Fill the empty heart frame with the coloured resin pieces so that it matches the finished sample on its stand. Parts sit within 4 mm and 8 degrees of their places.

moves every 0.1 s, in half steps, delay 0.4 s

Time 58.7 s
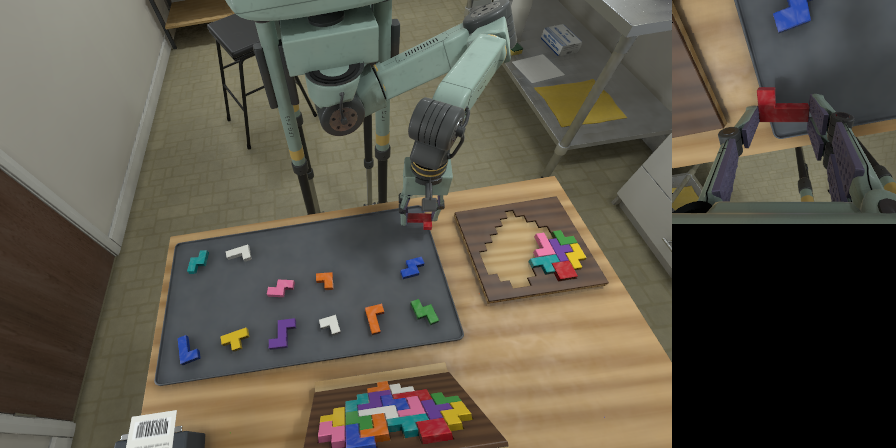C556 R534659360499600500400499507052e572608441

R635508486500488496500
R624512488500488496500
R606516487500488496500
R572518492
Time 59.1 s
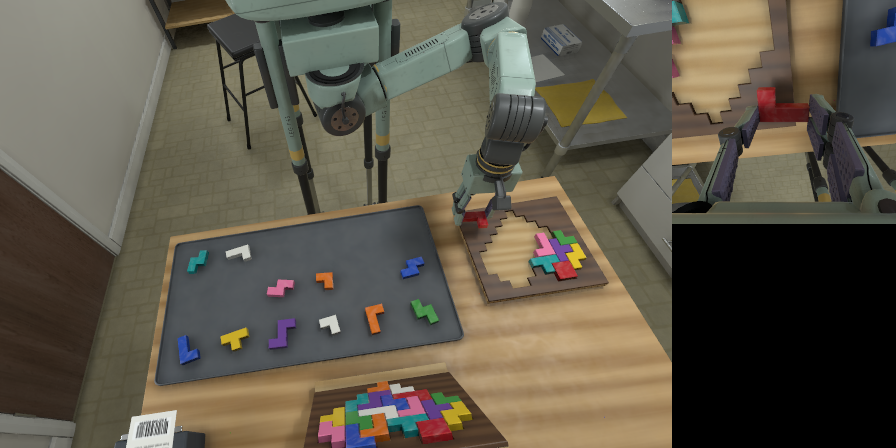C556 R561656357498600500400498497052e573611445

R538518495498498498500
R516514497
R504508498
hold
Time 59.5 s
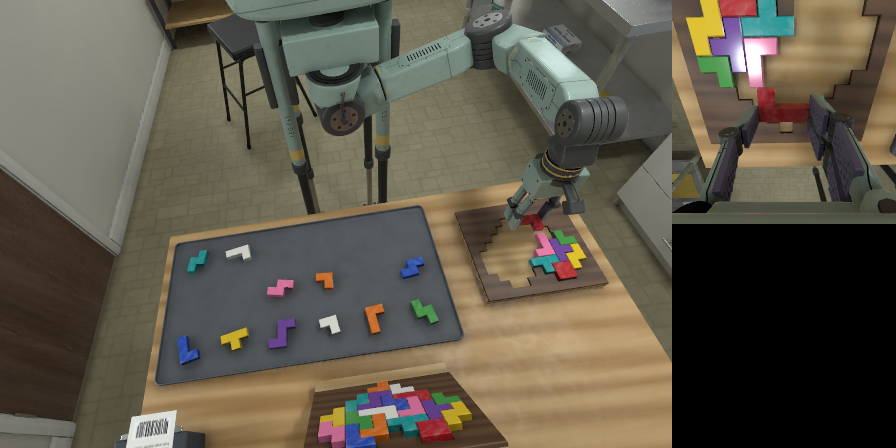C556 R588658354499600501401499488052e574614441

R498502500
hold
hold
R502500500
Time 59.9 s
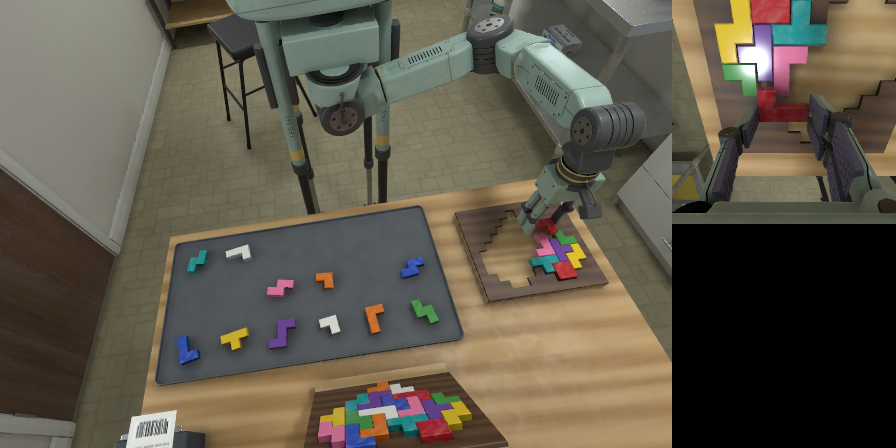C556 R593661353500600500401500487052e575616441

R504502498
R506506494
R504508494
R502510498
R500512500
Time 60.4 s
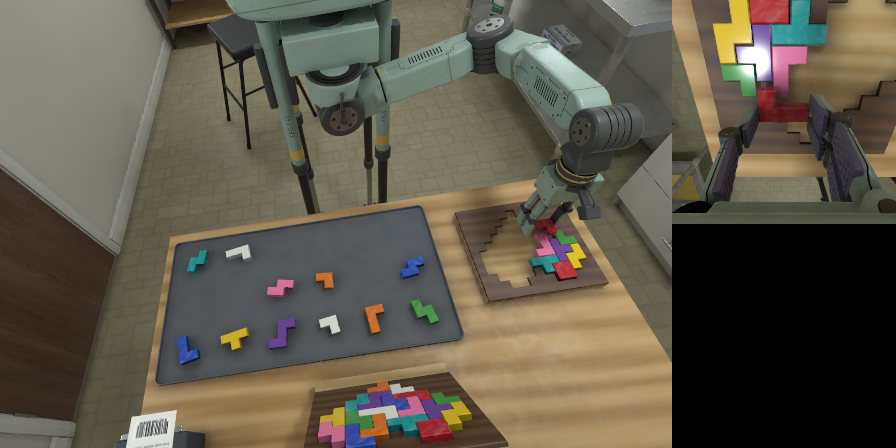C556 R593661353500600500401500487052e575616441

R500512500
R500512500
R500512500
R500512500
